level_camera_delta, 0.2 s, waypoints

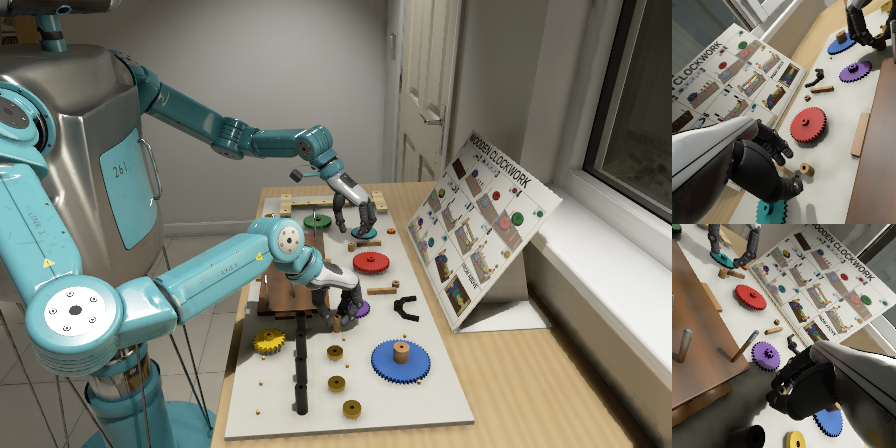R -6 526 660, 0 100 0, 91 0 40, 6, tips 15 36 124, 24 57 126, 6 58 125. L 33 503 962, 0 100 0, -90 0 44, 29, tips 15 -25 125, 24 -69 126, 6 -69 125. Base. Camera 564, 0 45 89, 100 1 0

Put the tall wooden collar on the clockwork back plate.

R500500500500500500494t502512497i498493498m500496498 L500500500500500500499t500500500i500501500m500500500 B500500500
